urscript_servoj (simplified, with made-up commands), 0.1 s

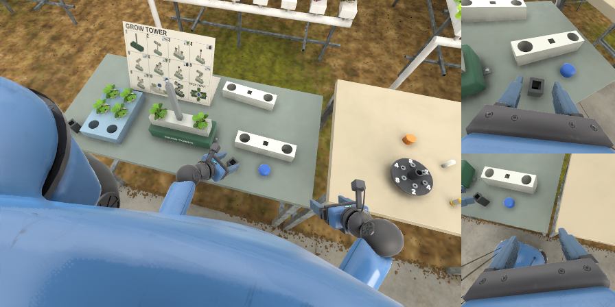R joints 13 -28 140 21 -86 142, 350 -196 204, 47 26 -85, 48 -88 0, 80. L joints 5 -25 108 36 -43 131, 421 154 88, 68 -35 -64, -45 -89 0, 60. Torso joints 706. Base. Camera 88 22 891, 41 16 -90, 36 -93 0
right: servoj([0.2209, -0.4960, 2.4353, 0.3601, -1.5016, 2.4788])
right: rq_move(38)
left: servoj([0.0824, -0.4412, 1.8916, 0.6229, -0.7589, 2.2897])
left: rq_move(92)
set_torso([0.706])
set_base([0.000, 0.000, 0.0000])

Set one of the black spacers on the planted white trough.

right: servoj([0.2203, -0.4951, 2.4347, 0.3597, -1.5020, 2.4795])
left: servoj([0.0641, -0.4088, 1.8092, 0.6398, -0.7065, 2.2708])
left: rq_move(101)
set_base([0.000, 0.000, -0.0001])
